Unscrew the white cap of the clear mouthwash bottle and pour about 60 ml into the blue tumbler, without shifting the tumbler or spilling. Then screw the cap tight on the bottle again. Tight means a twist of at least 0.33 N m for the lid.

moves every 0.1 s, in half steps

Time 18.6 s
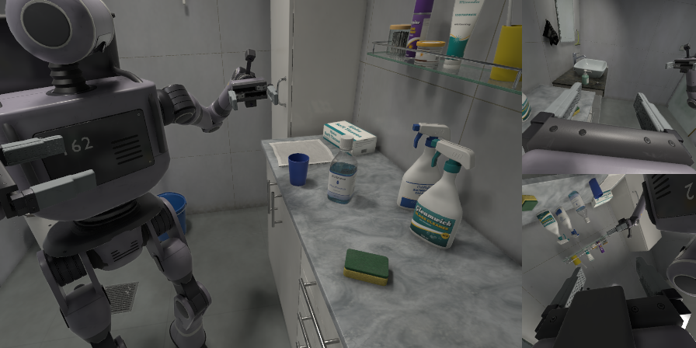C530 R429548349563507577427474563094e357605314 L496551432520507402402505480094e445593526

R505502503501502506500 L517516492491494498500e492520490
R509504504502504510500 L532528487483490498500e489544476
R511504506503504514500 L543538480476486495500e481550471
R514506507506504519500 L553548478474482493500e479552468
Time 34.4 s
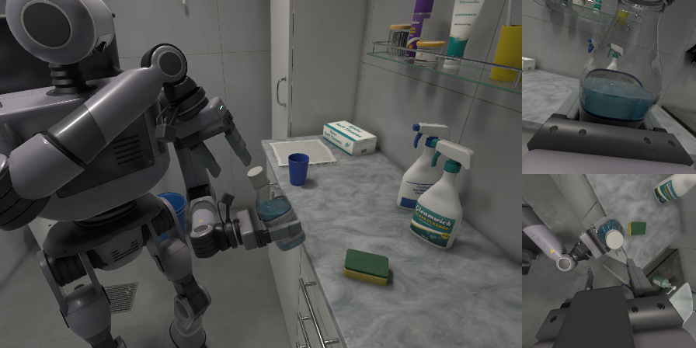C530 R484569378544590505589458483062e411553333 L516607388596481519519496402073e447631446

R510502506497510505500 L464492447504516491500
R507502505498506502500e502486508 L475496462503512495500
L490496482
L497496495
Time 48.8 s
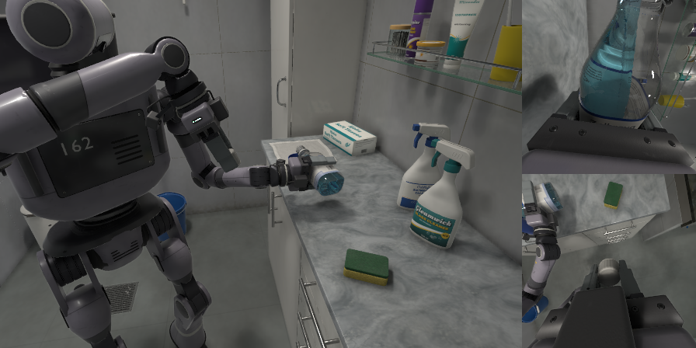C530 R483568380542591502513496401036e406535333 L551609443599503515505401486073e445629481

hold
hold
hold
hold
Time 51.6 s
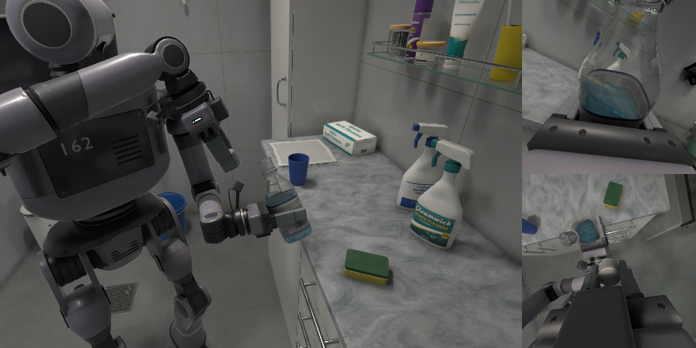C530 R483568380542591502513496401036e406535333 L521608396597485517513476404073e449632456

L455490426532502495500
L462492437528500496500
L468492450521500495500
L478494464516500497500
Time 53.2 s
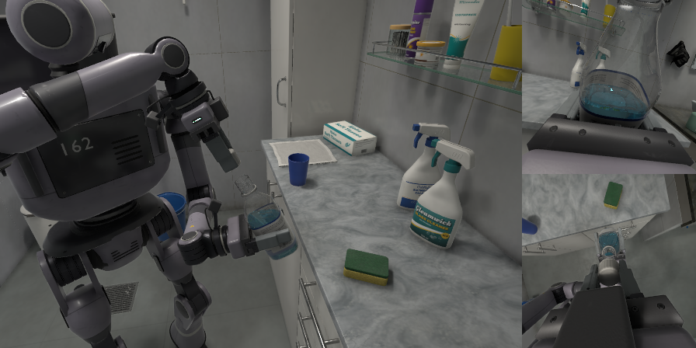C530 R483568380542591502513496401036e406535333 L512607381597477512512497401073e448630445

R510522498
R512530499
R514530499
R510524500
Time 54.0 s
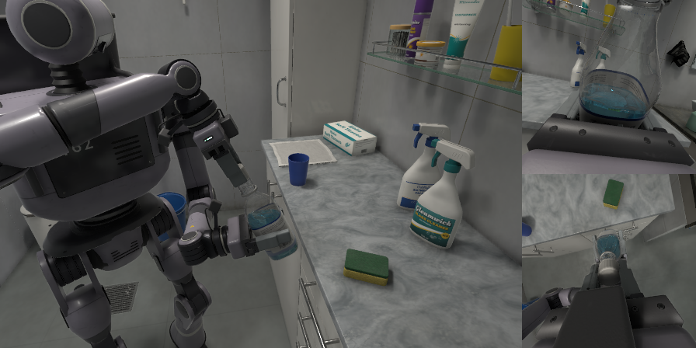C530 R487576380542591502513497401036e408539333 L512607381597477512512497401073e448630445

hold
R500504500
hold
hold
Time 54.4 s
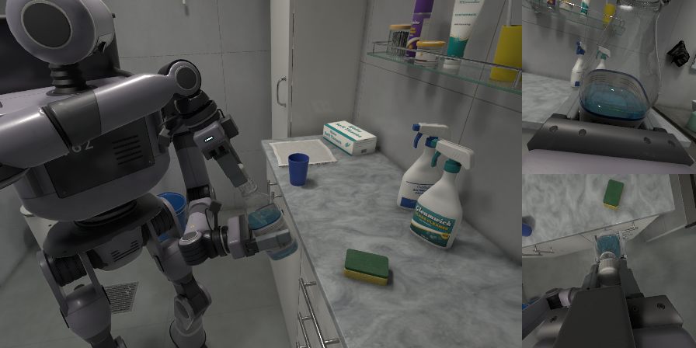C530 R487576380542591502513497401036e408539333 L512607381597477512512497401073e448630445

R498502498
R496498499
R496494501
R500494502
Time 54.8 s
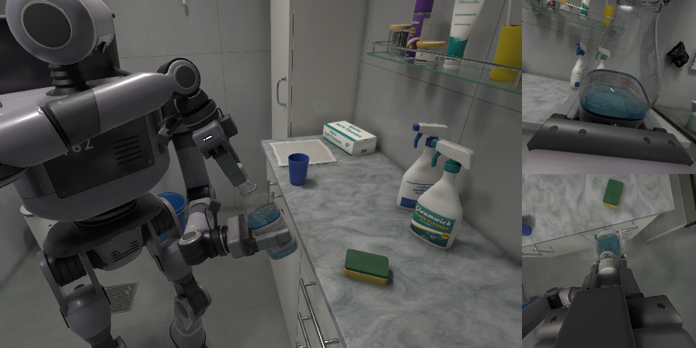C530 R487575380542591502513497401036e408539333 L512607381597477512512497401073e448630445

hold
R502502502
R502506500
R504510501 L500498500
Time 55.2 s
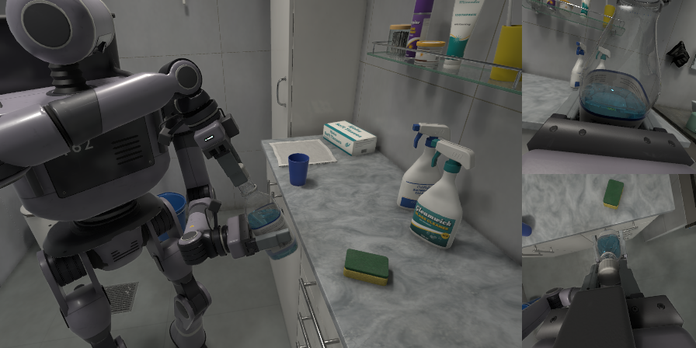C530 R487576380542591502513497401036e409539334 L512607381597477512512497401073e448630445

R504508499
hold
hold
hold
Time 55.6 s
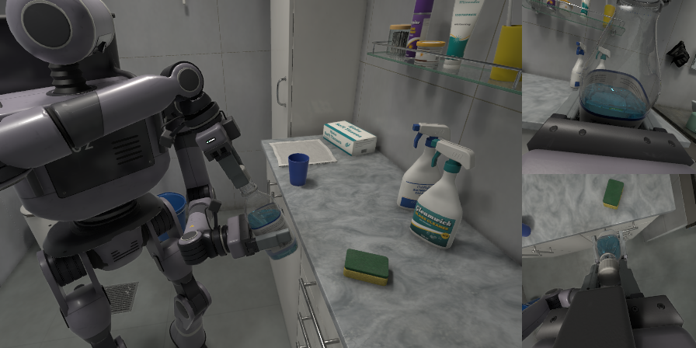C530 R488577380542591502513496401036e409539334 L512607381597477512512497401073e448630445

hold
R504510501
R509520502
R509522502
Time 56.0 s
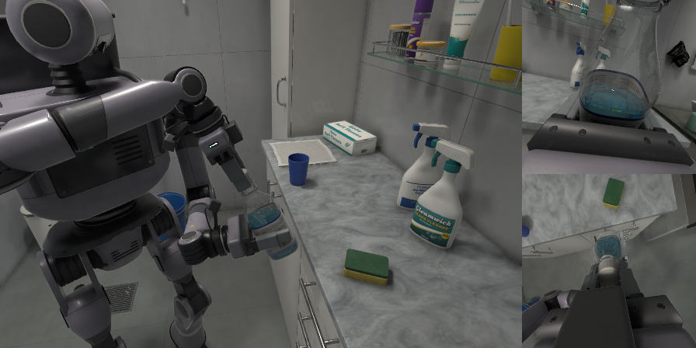C530 R489580380542591502513497401036e409541334 L512607381597477512512497401073e448630445

R506516501502504500500
R504508499510524500500
R502504500523548501500e504510501
R502502500535574501500
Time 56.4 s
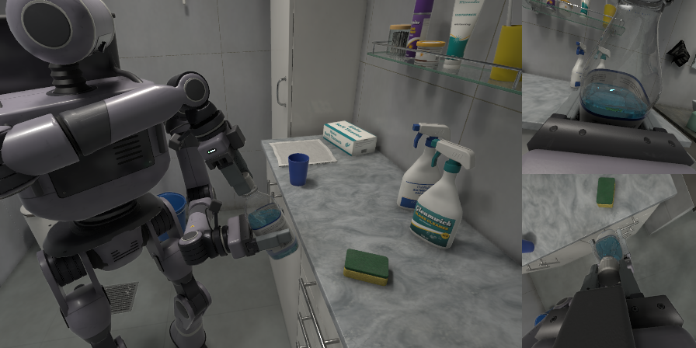C530 R490581380542591502489507401036e410542335 L512607381597477512512498401073e448630445

R502502500541590501500
R500502500546598502500
R500502500548598502500
R502502500548598502500
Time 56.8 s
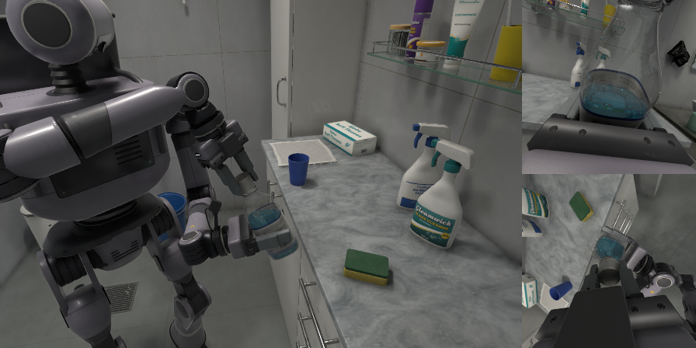C530 R490581380542591502430534438036e410543335 L512607381597477512512498401073e448630445

R502502500548600502500
R502502502548600502500 L498496500498500500500
R500502500546598502500e502516498
R502502500546598502500
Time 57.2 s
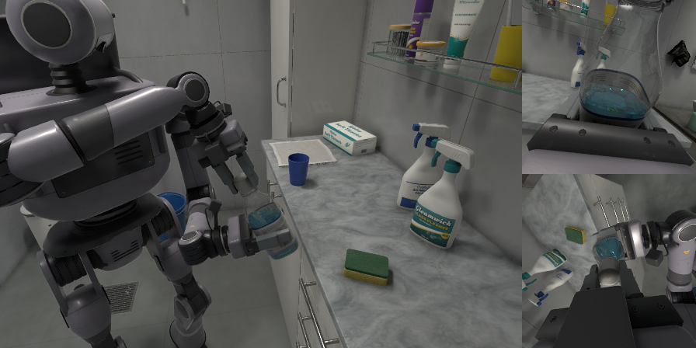C530 R490581380542591502410541512036e411545335 L512607381597477513512497401073e448630444

R502504500548600502500
R502504500548600502500
R502504500548600502500
R502504500546600502500
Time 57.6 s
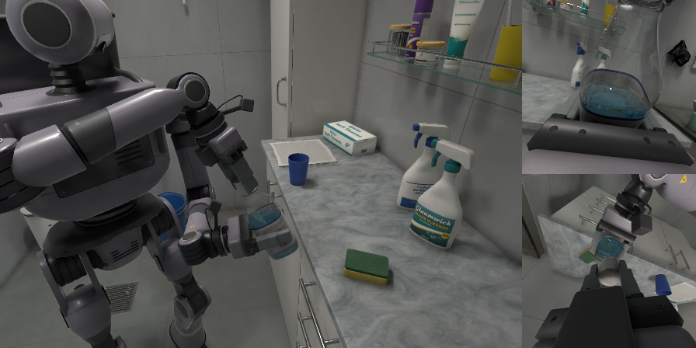C530 R490581380542591502444524579036e411547335 L512607381597477513512498401073e448630444

R502504500546598502500
R502504500548600502500
R502504500548600502500
R502504500548600502500
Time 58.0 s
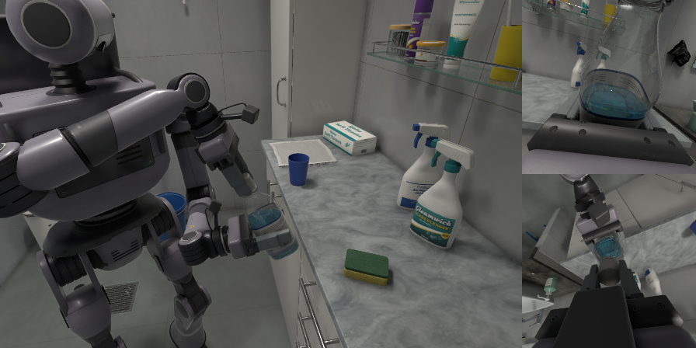C530 R490581380542591502512492599036e412549335 L512607381597477513512498401073e448630444

R502504500546598502500e505522503
R502504500546600502500
R502504500548600502500
R502504500548600502500
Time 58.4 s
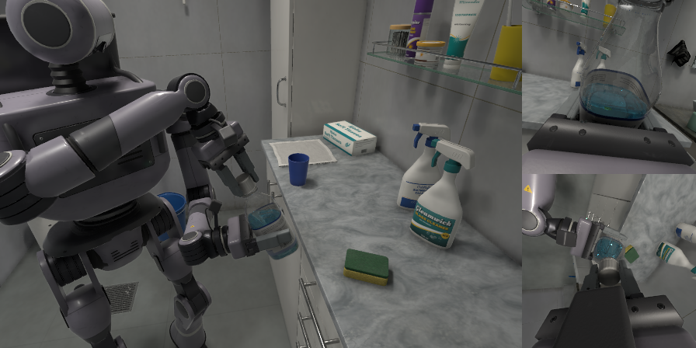C530 R490581380542591502572465560036e412552336 L512607381597477513512498401073e448630444

R502504500546596502500
R502504500539584502500
R500504500531566501500
R500504500518538500500
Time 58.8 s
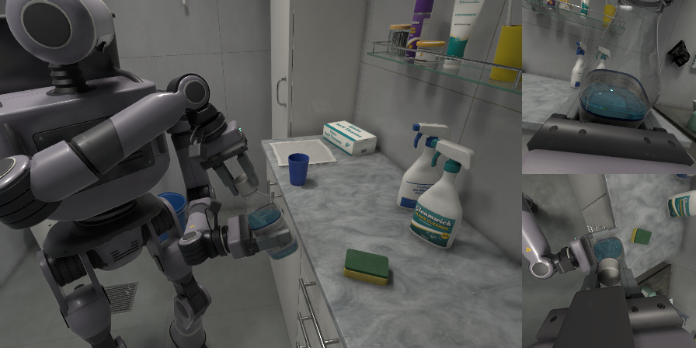C530 R490582380542591502591458505036e413554336 L512607381597477512512498401073e448630444

hold
R502502500504506499500
hold
hold
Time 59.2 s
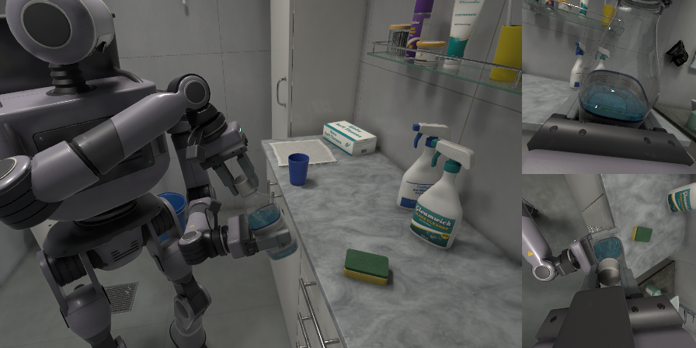C530 R490582380542591502591458502036e413555336 L512607381597477511511498401073e448630445

R502502500504508499500
R502502500506512499500
R502502500506512499500
hold
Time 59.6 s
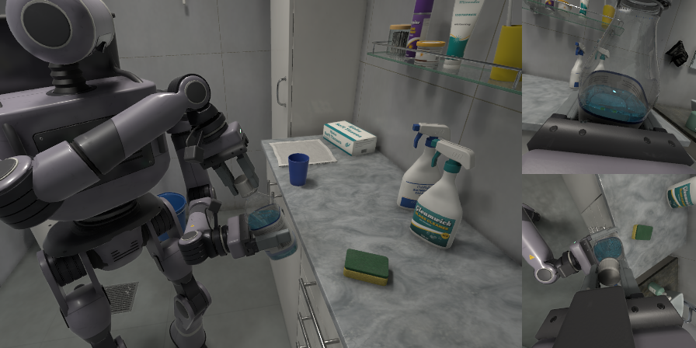C530 R490582380542591502591458497036e413555337 L512607381597477511511498401073e448630445

hold
hold
R502502500504504499526
hold
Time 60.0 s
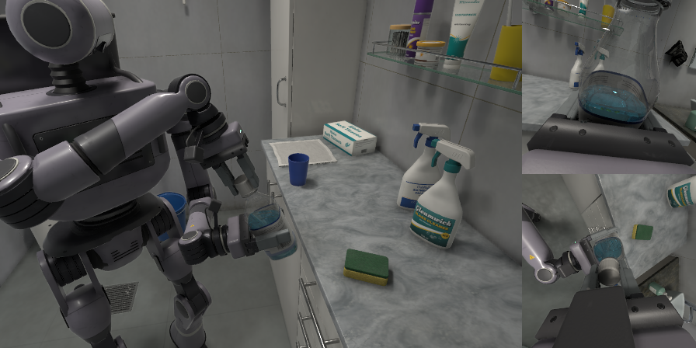C530 R490582380541591502591459496036e413555337 L512607381597477511511498401073e448630445

hold
hold
hold
hold
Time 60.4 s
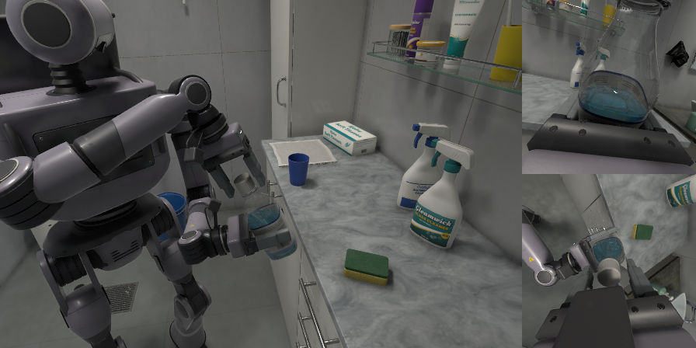C530 R490582380542591502591458495062e413555337 L512606381597477512512497401072e448630445

hold
hold
hold
hold
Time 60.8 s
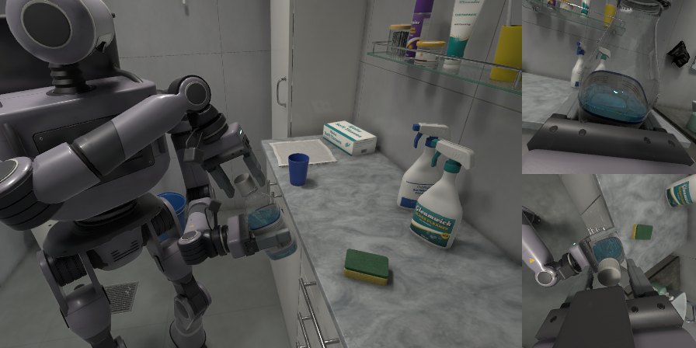C530 R490582380542591502591458495062e413555337 L512607381597477513512497401073e448630444

hold
hold
hold
hold
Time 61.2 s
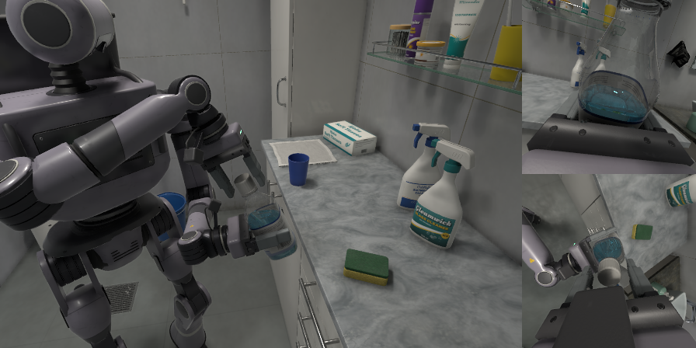C530 R490582380542591503591458494062e413555337 L512607381597477513512497401073e448630444

R494486499
R485472499
R477456497
R468446495 L500498502
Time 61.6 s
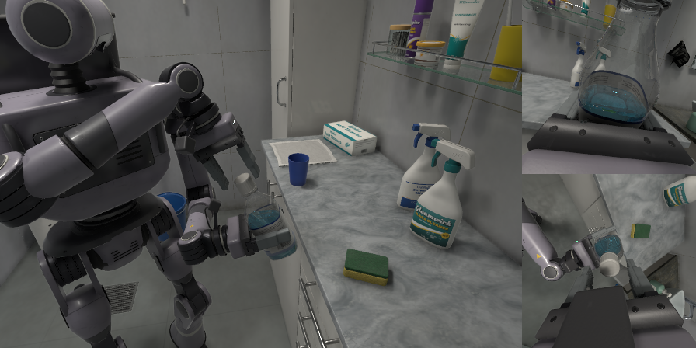C530 R488577380542591502591458494062e412553335 L512607381597477513512497401073e448630444

R456444485 L509500512498496502500
R446452477 L521500528499492504500
R443460474500498500500 L535502550497486507500
R447468475 L548504567494480510500
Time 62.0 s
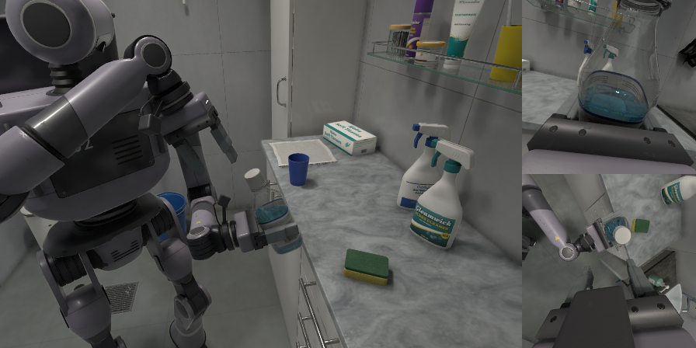C530 R476566375542591503591458495062e408549329 L518607389596481520520496402073e448630446

R461476480 L555506582494474511500
R474484485 L558506588495474513500
R486492493 L561506593493472514500
L561506591492472512500
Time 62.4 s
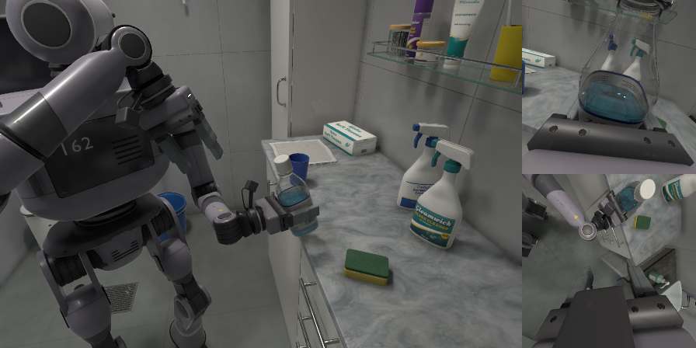C530 R471563372542591503591458495062e404548324 L530609407591492540539494408073e451630449

L561506591493472514500e529494512
L561506591493472514500
L560504589492474512500
L560504589493474514500
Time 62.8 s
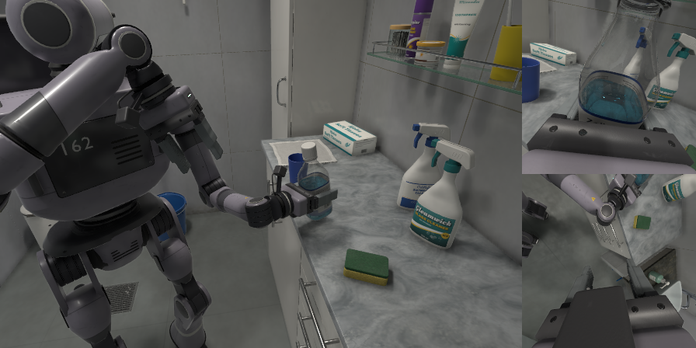C530 R471563372542591503591458495062e404548325 L544610427582503557557494418072e457629451

L560506589493472514500
L559506590495472513500
L558506588495472513500
L558504586493474514500
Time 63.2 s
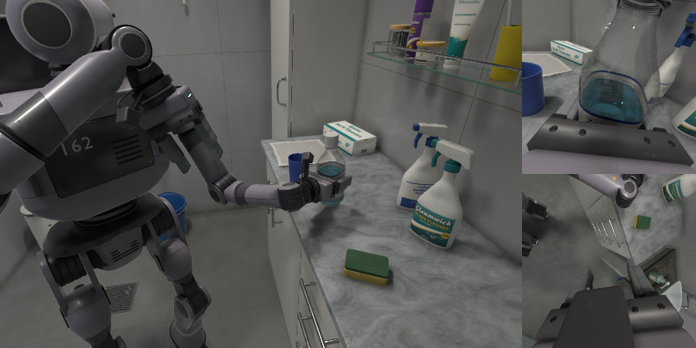C530 R471563372542591503591458495062e404548325 L556611446567513573574497432073e466626451

L557506582492474512500
L551512575494476511500
L534528552496484509500
L516540525
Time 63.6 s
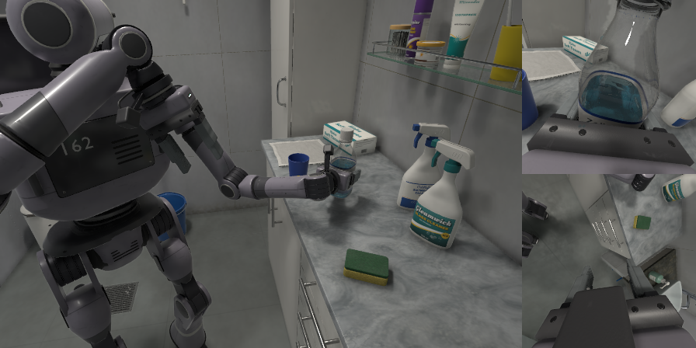C530 R471563372542591503591458495062e404548325 L565615459555521581583500444073e474621451

R498498500 L505538505500498500500
L500528500
L500514498
hold
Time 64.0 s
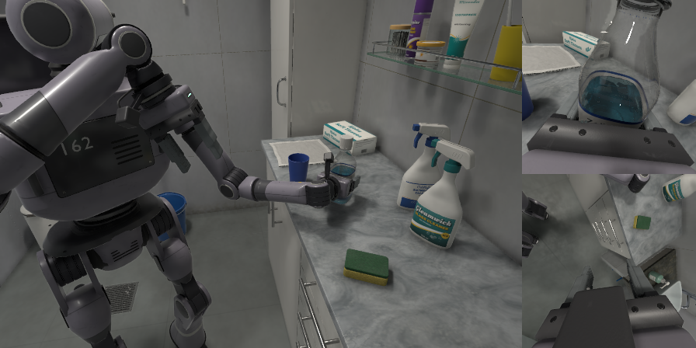C530 R471563372542591503591458495062e404547325 L566621460554520581583500444073e474621451

hold
hold
hold
L500502500498500500521
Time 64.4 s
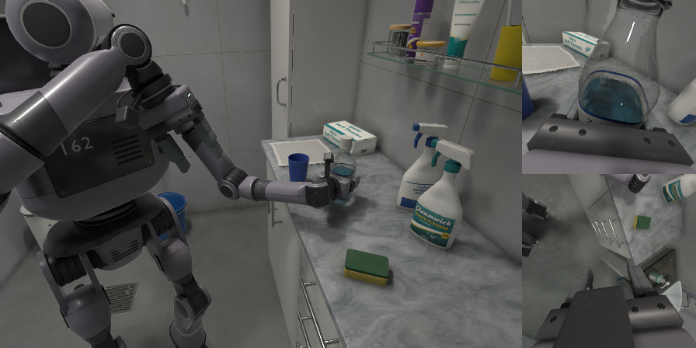C530 R471563372542591503591458495062e404547325 L566621460555520581583500444072e474621451

hold
hold
hold
L500502500500500500500
